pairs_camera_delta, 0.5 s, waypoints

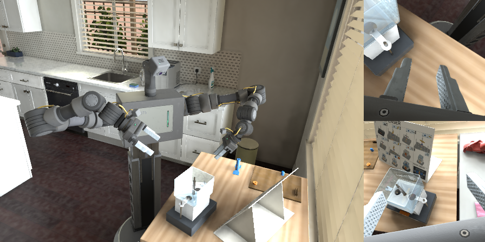R -115 95 1036, 79 59 16, -13 41 -90, 110. L 189 183 1386, -64 70 33, 3 -40 92, 36. Base. Camera 1016, 4 -91 -42

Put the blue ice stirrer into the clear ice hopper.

R: position x=+0 y=+0 z=+0 rotation rx=+0.0 ry=+0.0 rz=+0.0 | L: position x=+67 y=+10 z=+106 rotation rx=+1.7 ry=-12.0 rz=-8.2 | base forward=+0 left=+0 turn_left=+0.0
